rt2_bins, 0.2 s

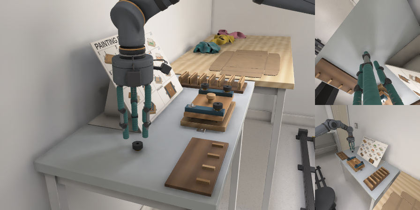R 704 82 58, 1 1 -100, 100 -5 1, 42. Base. Camera 386 721 416, 34 -86 -37, -93 -36 -2

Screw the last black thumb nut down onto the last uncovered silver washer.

0 128 128 128 127 129 131 171 128 128 128
